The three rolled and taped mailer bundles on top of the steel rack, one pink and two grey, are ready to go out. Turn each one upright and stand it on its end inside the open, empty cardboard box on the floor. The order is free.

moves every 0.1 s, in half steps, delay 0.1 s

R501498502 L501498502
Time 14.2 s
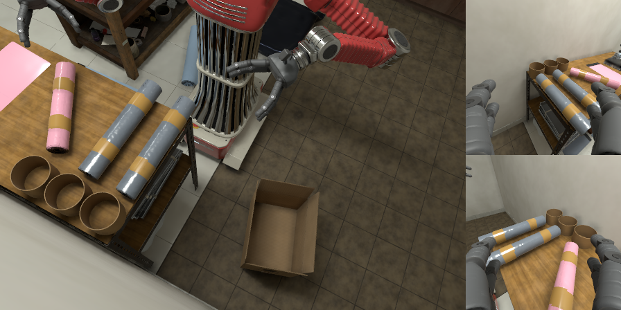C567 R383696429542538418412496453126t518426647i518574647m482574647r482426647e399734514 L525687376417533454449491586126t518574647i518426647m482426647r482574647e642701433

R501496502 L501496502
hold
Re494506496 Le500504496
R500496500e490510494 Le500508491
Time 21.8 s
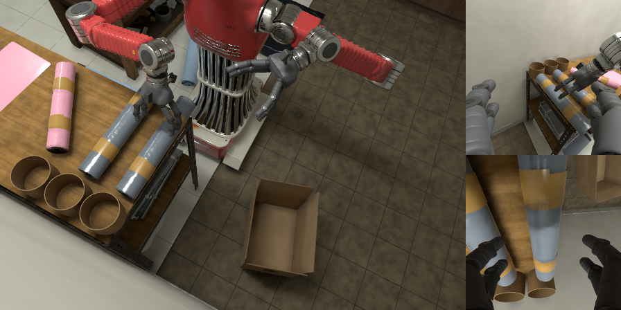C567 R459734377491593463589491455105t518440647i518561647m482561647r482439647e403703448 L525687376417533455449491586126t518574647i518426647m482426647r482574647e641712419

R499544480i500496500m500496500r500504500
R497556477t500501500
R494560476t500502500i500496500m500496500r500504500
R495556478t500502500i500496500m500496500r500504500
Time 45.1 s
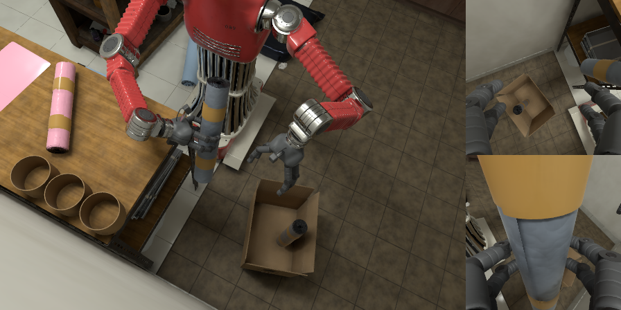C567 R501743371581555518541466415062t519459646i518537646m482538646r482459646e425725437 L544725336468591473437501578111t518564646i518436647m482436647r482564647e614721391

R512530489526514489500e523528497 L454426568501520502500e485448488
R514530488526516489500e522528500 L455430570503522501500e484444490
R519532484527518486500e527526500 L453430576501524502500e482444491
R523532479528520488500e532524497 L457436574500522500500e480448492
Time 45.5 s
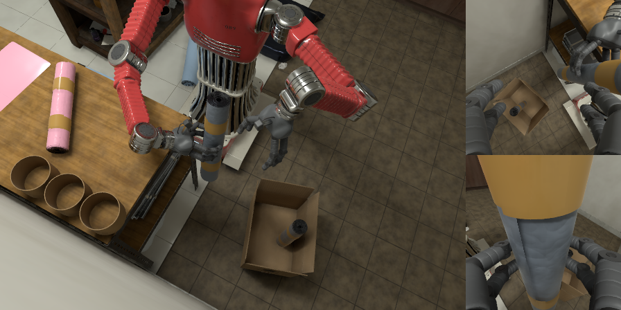C567 R504751368588544519530481406062t518459646i518537646m482538646r482459646e431732437 L534709350464591479450500586111t518564646i518436647m482436647r482564647e611708389

R530528476526518489500e539518493 L463452564500522500500e484458495
R535518475520516492500e541510492 L474468549500520500500e493466499
R532508479513512495500e538500492 L486484530503514501500e498482501
R527498486505506497500e532492493 L496492513501508502500
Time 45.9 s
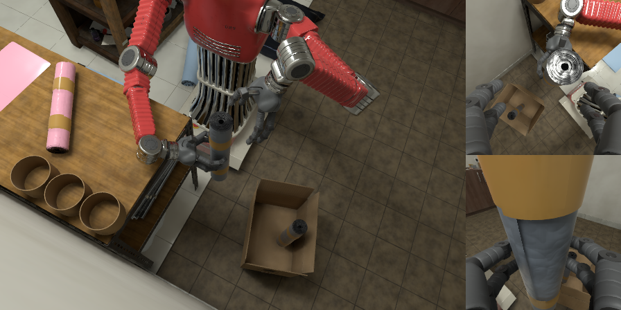C567 R510758363593533514516497401062t518459646i518537646m482538646r482459646e439736435 L525699363462591485464501593111t518564646i518436647m482436647r482564647e608699388

R512494494 L500498504
R504494500500502500500
hold
hold
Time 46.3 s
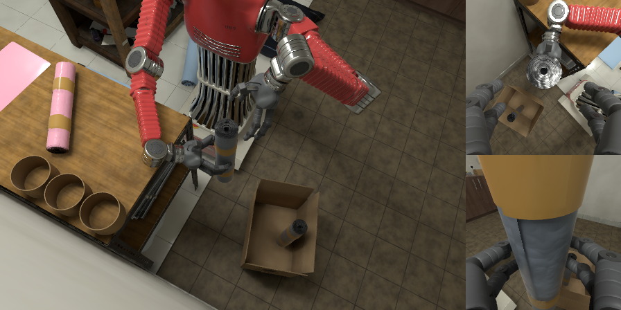C567 R514758361594532512513500401062t518459646i518537646m482538646r482459646e443735434 L525699365461591486467500595111t518564646i518436647m482436647r482564647e608698388

L496504502t500496500i500501500m500501500r500498500
L491514500t500493500i500504500m500504500r500495500
L483530497
L478544496t500497500i500504500m500504500r500495500
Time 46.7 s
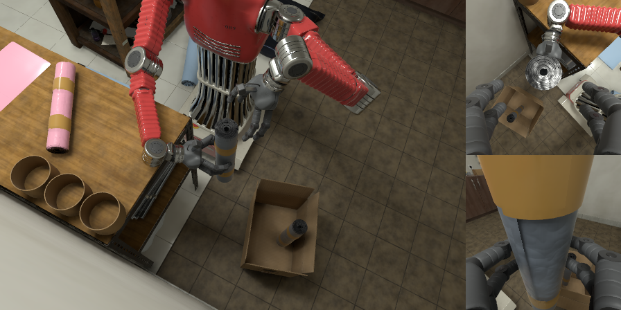C567 R514758361594532512512500401062t518459646i518537646m482538646r482459646e443735435 L524701365461591487467500595106t518560646i518437647m482438647r482562647e608699388

L474554493500502500500i500504500m500504500r500495500
L471558492i500504500m500504500r500495500
L472560494t500498500i500504500m500504500r500495500
L478552496500500500500t500497500i500504500m500504500r500495500
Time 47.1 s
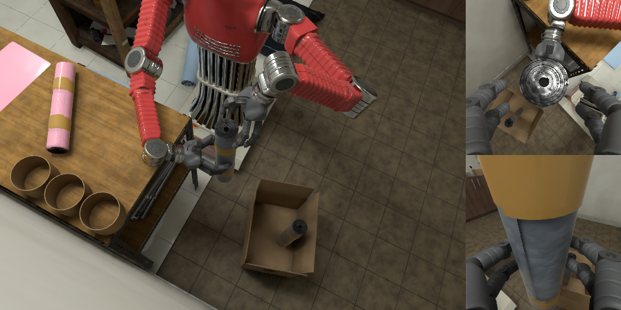C567 R514759361594532512512500401062t518459646i518537646m482538646r482459646e443735435 L518712363461591487468500595098t518557646i518442647m482443647r482556647e607704387

R499492503 L483538497t500497500i500504500m500504500r500495500
L491520500t500497500i500504500m500504500r500495500
L496508502t500497500i500504500m500504500r500495500
Lt500497500i500504500m500505500r500495500
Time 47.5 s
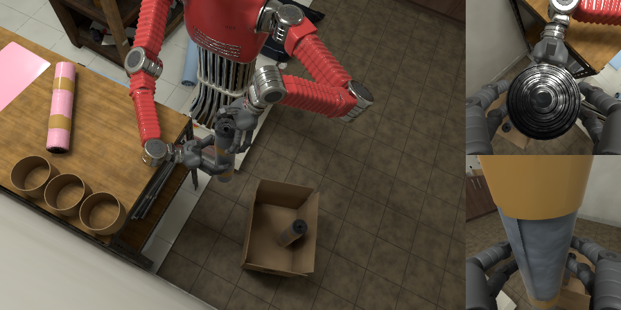C567 R513758361594532512512500401062t518459646i518537646m482538646r482459646e443735435 L514722362461591487468500595090t518554646i518447647m482447647r482550647e607707386

Lt500497500i500504500m500505500r500495500
Lt500497500i500505500m500505500r500495500
Lt500496500i500505500m500505500r500495500
Lt500496500i500505500m500505500r500495500
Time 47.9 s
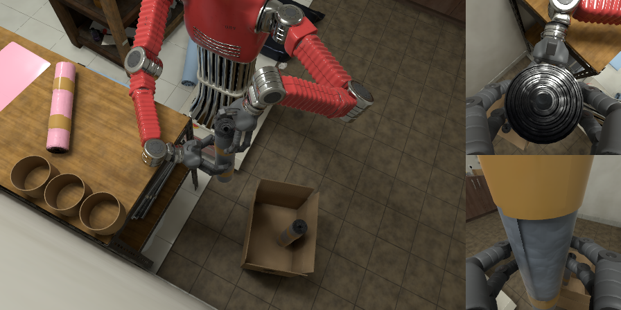C567 R513758361594532512512500401062t518459646i518537646m482538646r482459646e443735435 L514722361461591487468500595082t518550646i518452647m482453647r482544647e607707386

Lt500496500i500505500m500505500r500495500
Lt500497500i500505500m500505500r500495500
Lt500496500i500505500m500505500r500495500
Lt500495500i500505500m500505500r500495500
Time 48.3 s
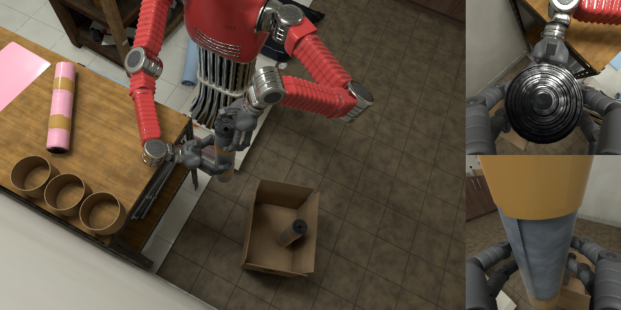C567 R513758361594532512512500401062t518459646i518537646m482538646r482459646e443735435 L514722361461591487468500595070t518545646i518458647m482459647r482538647e607707386

Lt500495500i500505500m500505500r500499500
Lt500495500i500499500m500501500r500501500
Lt500495500i500499500
Rt500535491i501449476r501551482 Lt500494500i500509499m500509499r500491499
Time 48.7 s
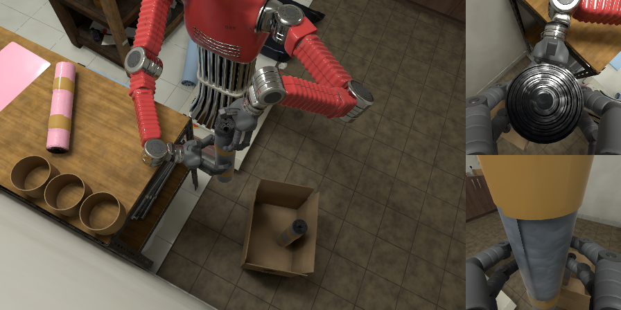C567 R513758361594532512513500401062t518459646i518537646m482538646r482459646e443735435 L514722361461591487468500595063t518539646i518460647m482462647r482538647e607707386

Lt500481496i500531492m500530492r500471492
Lt500469490i500548482m500547481r500455482
Lt500464487i500551478m500551477r500451478
Lt500465488m500549478
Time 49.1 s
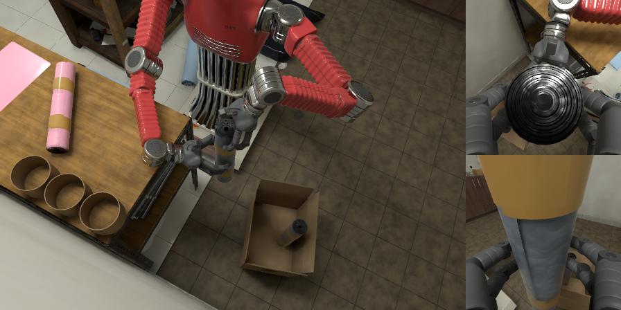C567 R513758361594532512513500401062t518459646i518537646m482538646r482459646e443735435 L514722361461591487468500595057t519536646i518463646m482464646r482535646e607707386

hold
Lm500549478
hold
hold
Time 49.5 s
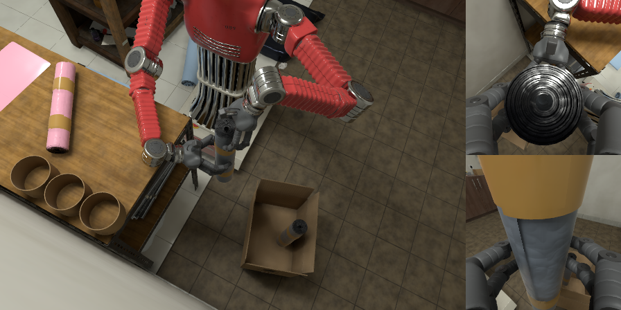C567 R513758361594532512513500401062t518459646i518537646m482538646r482459646e443735434 L514722361461591487468500595057t519536646i518463646m482464646r482535646e607707386

hold
L499494503
hold
L501494502
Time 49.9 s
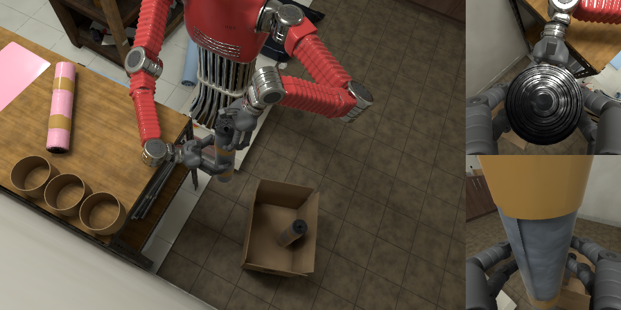C567 R513758361594532512513500401062t518459646i518537646m482538646r482459646e443735434 L514722361461591487468500595057t519536646i518463646m482464646r482535646e607707386

L501494502
hold
hold
R501498502500500500500t500518497i500471492m500472493r500528495
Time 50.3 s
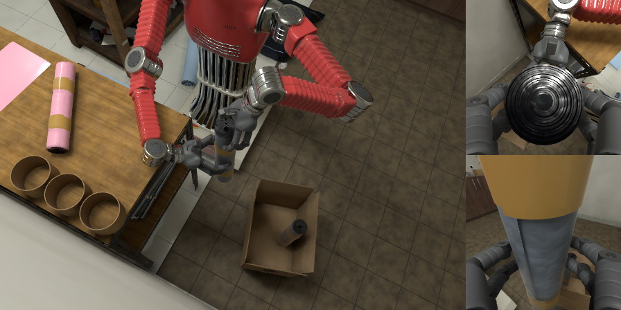C567 R513758361594532512513500401062t518459646i518537646m482538646r482459646e443735434 L514722361461591488468500595057t519536646i518463646m482464646r482535646e606707386

R501500502t500499500i500499500m500499500r500500501
Ri500501500m500501500
Rr500500499
R489492501t500501500r500500499
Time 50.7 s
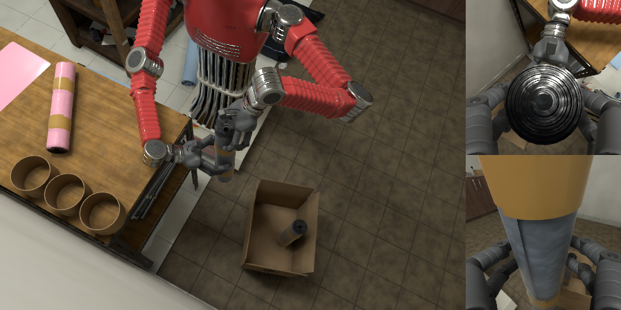C567 R513759361594532512513500401067t518457646i518539646m482541646r482457647e444735434 L514723361462591488468500595057t519536646i518463646m482464646r482535646e606708386

R472488499t500499500i500499500m500499500
R445480499t500496500i500504500m500504500r500496500 L506494499
R424476501t500492500i500511500m500510500r500492500 L512498494500496500500
R419476508498500501500t500490500i500514499m500512500r500490500 L520504487500486500500
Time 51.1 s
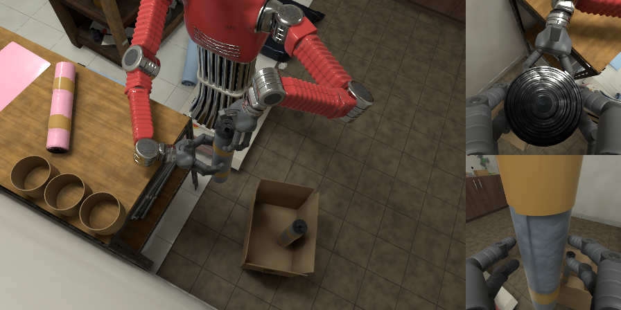C567 R505756360594532512513500401072t518454646i518542647m482543646r482454646e441733434 L514723361461591487468499595057t519536646i518463646m482465646r482535646e607708386

R423480517495498503500t500490501i500513500m500512500r500489501 L525508483498478501500
R433484523488492506500t500491501i500511500m500511500r500489501 L528512481498476501500
R442484527479486511500t500490500i500510500m500511500r500489500e452486511 L530512480498476501500
R446484530472482516500m500508500e449480515 L530512480500476500500
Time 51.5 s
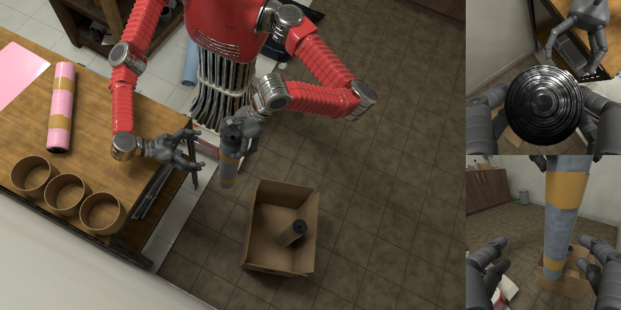C567 R489753363592536513516494402101t518441647i518558647m482558647r482441647e429733437 L519727356463591481454499589057t519536646i518463646m482465646r482535646e611709389

R447484532471482517500t500497500r500497500e448484518 L527510482500478500500
R445486533471482517500e447486520 L526512480498478501500
R445484533472484516500i500501500 L528512481498478501500
R443482534473484518500 L528510481500478500500
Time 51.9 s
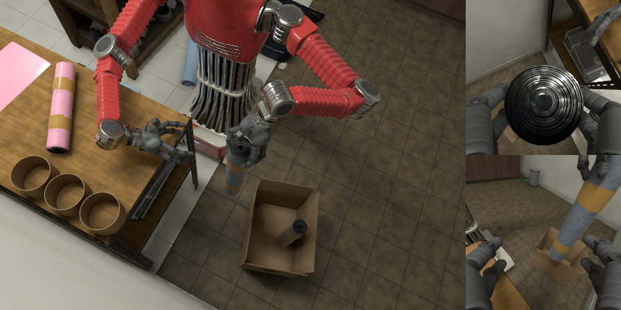C567 R477751369585550515530476408111t518436647i518563646m482564647r482436647e418730441 L525732351466591475440500580057t519536646i518463646m482464646r482535646e615710391

R441484535472482519500 L528512481499478498500
R438482536472482519500 L528512481497478499500
R438482536474484520500 L528512481498480501500
R434480538472484521500e448476534 L528512481498480501500
